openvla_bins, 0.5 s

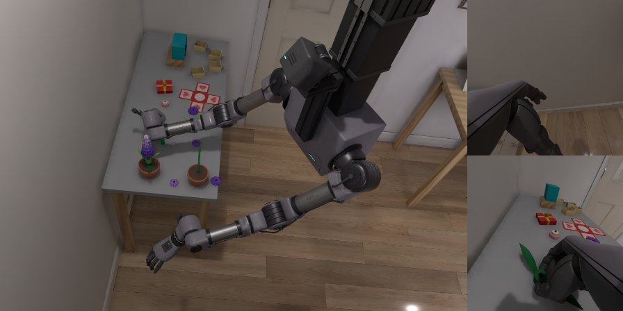R -408 -156 1937, -46 42 78, 44 -66 61, 12, tips 15 27 124, 22 64 126, 5 44 74, -11 40 66, -27 38 59. L -281 400 1612, -11 58 80, 88 -32 35, 96, tips 15 12 123, 26 -105 124, 5 -106 125, -16 -106 122, -40 -102 103. Base. Camera 2296, 11 -58 -80

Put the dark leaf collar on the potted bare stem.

129 124 122 128 128 128 0 128 136 125 127 120 125 128 128 126 128 129 126 128 128 127 128 128 128 128 128 128 255 128 128 128 128 128 128 128 128 128 128 128 128 128 128 128 128 128 128
